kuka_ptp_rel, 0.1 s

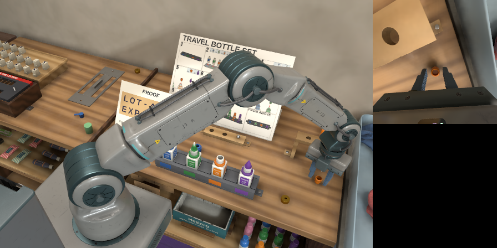R joints 43 59 -10 71 11 51 -36, 486 -478 25, 1 0 -100, -31 -95 0, 37. Torso joints 527. Base. Camera -251 -364 832, 66 31 -68, 42 -91 0

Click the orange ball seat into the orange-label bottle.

PTP_REL {A1 0.00, A2 0.08, A3 0.01, A4 -0.09, A5 0.00, A6 0.03, A7 0.00}
GRIP(14.6)
